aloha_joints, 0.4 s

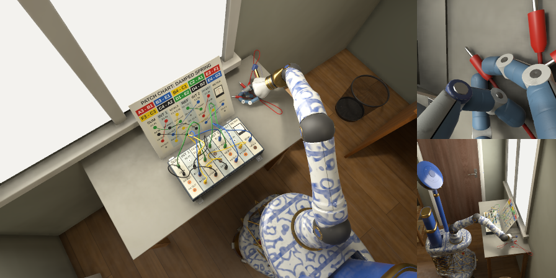R joints 14 49 -21 74 65 69 67, 667 -120 9, 41 55 -73, -43 -59 -68, 17, tips 0 28 102, 10 -2 144, -11 -3 144. Torso joints 329. Base. Camera 267 357 995, 30 -22 -93, -58 -82 1
[0.251, 0.859, -0.372, 1.294, 1.137, 1.213, 1.174, 0.12, 0.000, 0.028, 0.102, 0.010, -0.002, 0.144, -0.011, -0.003, 0.144, 0.329, 0.000, 0.000, 0.000]

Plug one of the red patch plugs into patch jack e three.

[0.243, 0.827, -0.380, 1.271, 1.109, 1.242, 1.228, 0.13, 0.000, 0.028, 0.102, -0.011, 0.003, 0.135, 0.012, 0.003, 0.134, 0.329, 0.000, 0.000, 0.001]
